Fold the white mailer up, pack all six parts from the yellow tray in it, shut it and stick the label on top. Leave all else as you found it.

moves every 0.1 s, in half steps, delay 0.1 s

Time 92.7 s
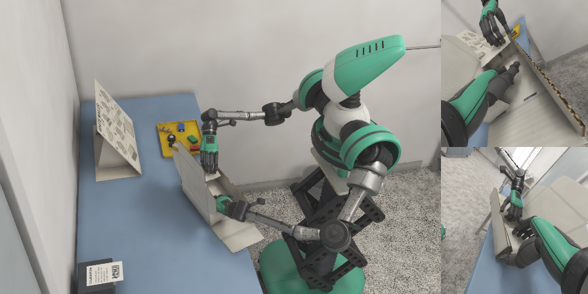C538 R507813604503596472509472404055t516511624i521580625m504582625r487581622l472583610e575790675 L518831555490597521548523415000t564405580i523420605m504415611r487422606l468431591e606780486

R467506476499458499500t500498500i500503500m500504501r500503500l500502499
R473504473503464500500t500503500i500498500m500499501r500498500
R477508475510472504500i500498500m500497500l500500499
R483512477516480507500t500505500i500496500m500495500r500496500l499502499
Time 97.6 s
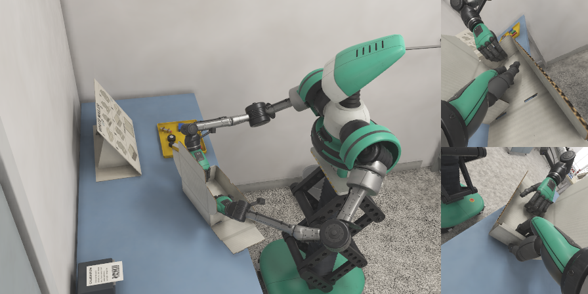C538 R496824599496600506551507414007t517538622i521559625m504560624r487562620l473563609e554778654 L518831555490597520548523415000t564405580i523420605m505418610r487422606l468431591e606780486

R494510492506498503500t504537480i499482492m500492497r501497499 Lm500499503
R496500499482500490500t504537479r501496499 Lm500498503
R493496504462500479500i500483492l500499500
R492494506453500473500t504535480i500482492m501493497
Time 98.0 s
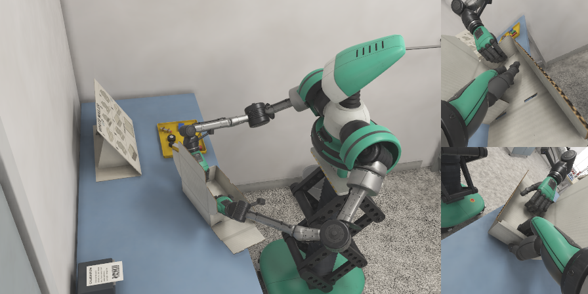C538 R495825598499600502552502414004t516540623i520558625m504559624r488560620l473559609e553777652 L518831555490597520548523415000t564405580i523420605m505418610r487422606l468431591e606780486

R492490506453500473500m501492496l500497499 Lm501497504
R493488504456500476500t503533481r500497499
R492488503467500482500
R493488499492502497500 Lm500497504
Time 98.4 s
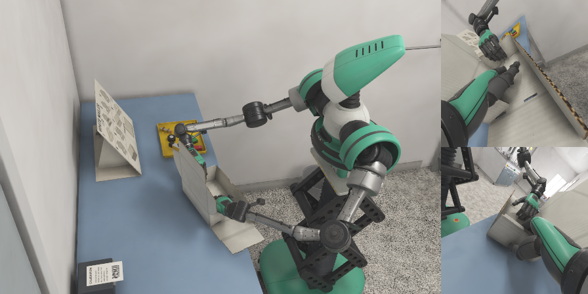C538 R495824599517595473550468420004t517539623i520558625m504558624r488560621l473562609e550773647 L518831555490597521548523415000t564405580i523420605m505416611r487422606l468431591e606780486

R497490494516504510500
R503494494525504517500
R504498493531504520500t503536480i500483493m500494497l501496499e516520532
R503502492538504521500e511512528
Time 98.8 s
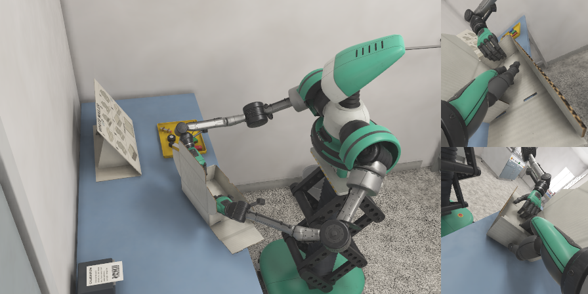C538 R495824599509598485552482417003t517539623i520557624m504558624r488559620l472560609e551774649 L518831555490597521548523415000t564405580i523420605m505415611r487422606l468431591e606780486

R503504489542502525500 Lm500499504
R506508489545502525500
R504506490542502525500
R501506493527500515500t502537478 Lm501499504
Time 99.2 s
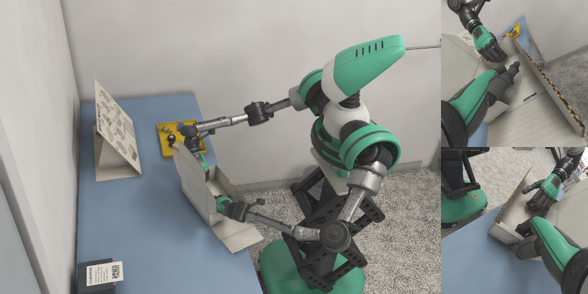C538 R495824598491598515551518416004t517539623i522557624m504558623r488558620l473557608e553776653 L518831555490597521548523415000t564405580i523420605m504415611r487422606l468431591e606780486

R500504497506500503500
R497498503482500487500
R494494506469500480500
R496494504476500487500 Lm501499503
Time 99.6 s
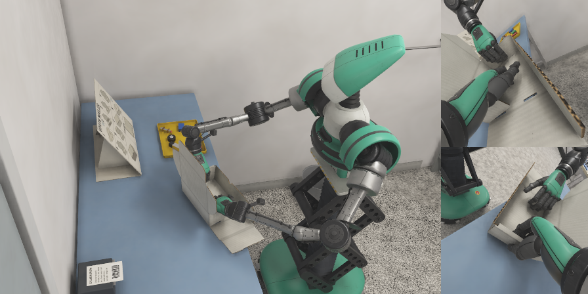C538 R495824598492599514551516415004t517539623i522557624m504558623r488558620l473557608e553776653 L518831555490597521548523415000t564405580i523420605m505416611r487422606l468431591e606780486

R497496500490500496500
R500496497
hold
hold
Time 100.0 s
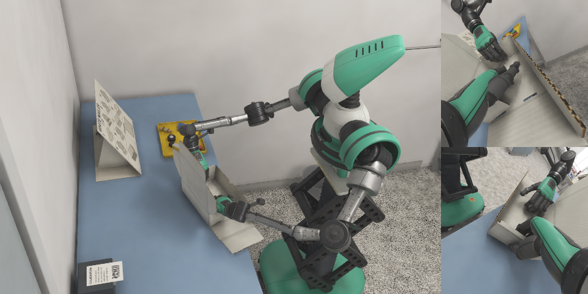C538 R495824598496600506551507414004t517539623i522557625m504558623r488559620l473558608e553776653 L518831555490597521548523415000t564405580i523420605m505415611r487422606l468431591e606780486

hold
L501518504
L499510510
L500476514
L504436516
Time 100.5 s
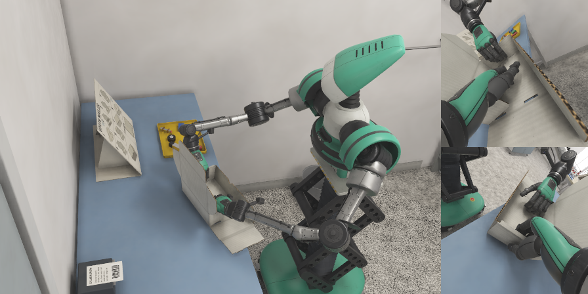C538 R495824598496600506551507414003t517539623i522557625m504558623r488559620l473558608e553776653 L518831556491597520548522415000t564405580i523420605m505418611r487422606l468431591e605780486

L509398514m500499500
R503500503 L520388506499498499500m499501498
R517500500501508499500 L532414470500486497500m499501497
R533500499501516499500 L539446429503472497500e564458439
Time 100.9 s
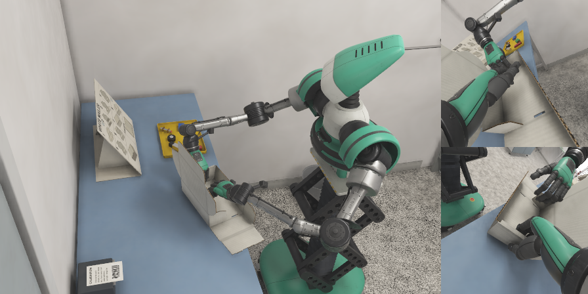C538 R495824598496600506551507414003t517540623i522558625m504558623r488559620l473558608e553776653 L521811558492598519549521416000t564405580i523420605m505416613r487422606l468431591e604775483

R544500496500520500500 L545464407504466496500
R544500496501520501500t503537477i497482492m500494498l501500500 L546468402504464496500
R542502494500520500500 L544474408506460497500
R540500494500520500500 L538482416507456501500
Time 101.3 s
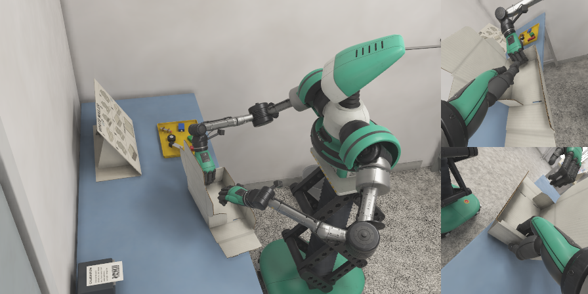C538 R503824597497600507539508408003t516540623i519558625m504559624r488559620l474558609e559782660 L530804539489597520569522431000t564405580i523420605m505416611r487422606l468431591e620766470

R538500496500518500500i502482493l499500500 L532498433508450506500
R537500494500516500500 L527512448510446510500
R528502494500514500500t502521490i501490496m501496498r500499500 L524516459511446514500
Rt499502499i496498499m500499500r500499500l501500500 L523516466511450514500e555478496
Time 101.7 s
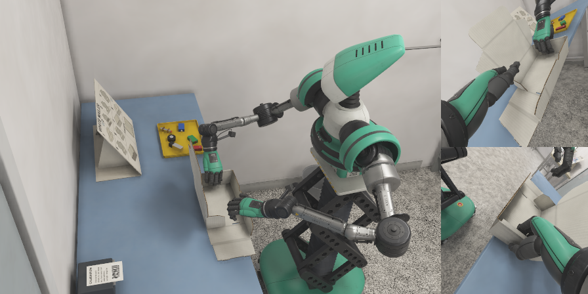C538 R511824596498600507527508404003t516541623i522559625m504559624r488559620l473558609e565786667 L536804526476595520588530462000t564405580i523420605m505416611r487422606l468431591e639754464

R503500500t499499500i496500500m500501500r500501500l501501500 L521516467511454514500e547492501
R500484500t499500500i498500500 L515514473509462511500
R500442494t500500499i499501500m500501500r500502500l500502500 L507506484504478507500
R501410487
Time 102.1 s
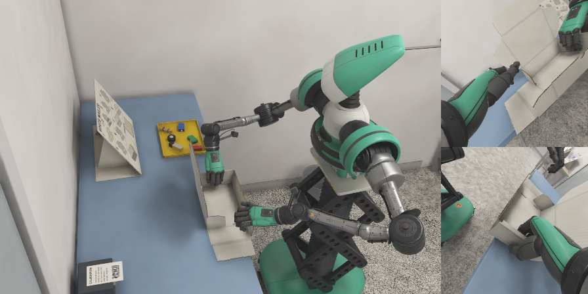C538 R512822596498600507525508403008t515537623i517560625m504560624r488560620l474559609e566787668 L539806520462591517591540491000t564405580i523420605m505416611r487422606l468431591e648751464

R503404477499504499500t500494500i500506500m500506500r500507500l500507500
R506428460496510499500t500492500i501507499m500507500
R506470429490522499500t500486501i502512500m500511501r500511501l500510501
R505516418487526499500t500493501i503505500m500505501r500505501l499505501
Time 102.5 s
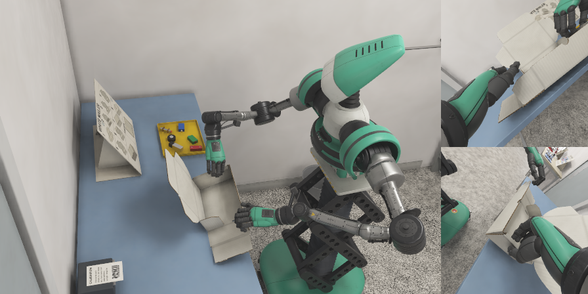C538 R513805589498600505520506402020t515531623i518566625m504566624r488566620l474566609e561783665 L539806520461591517591540493000t564405580i523420605m505416611r487422606l468431591e649751464

R503560441490518499500t500491501i502507501m500508501r500509501l499509500
R499586470496510499500t500489500i502510500m500511500r499512500l499512500
R497592489t500485500i501515500m500516500r500514500l500516500
R499582496t500486500i501514500m500514500r500514500
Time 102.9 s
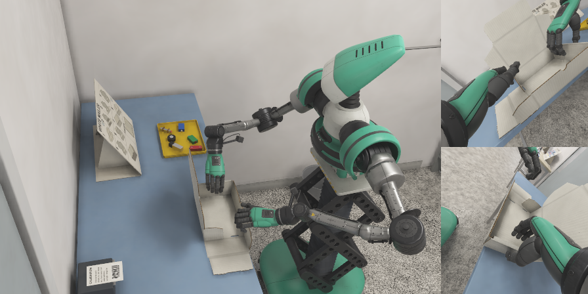C538 R513817578500600500508500400045t515518624i520578625m504578625r488579621l473579610e564788660 L539806519461591517591540493000t564405580i523420605m505416611r487422606l468431591e649751464

R500566500i500507500m500507500r500508500
R499546501r500503500l500502500
R500524500l500502500
Rr500499500l500503499
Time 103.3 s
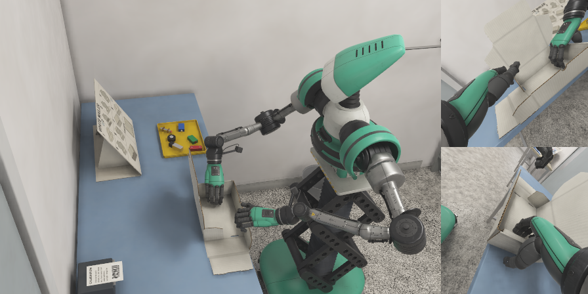C538 R513827578500600499508499400065t515507624i521587625m504587625r488589622l473588609e567791659 L539806519461591516591541493000t564405580i523420605m505416611r487422606l468431591e649751464

R500518503 L497502500
Ri500501501
Lt501501500i500500501
Rm500502501 Lt510515510i499496510m500498503r500499501
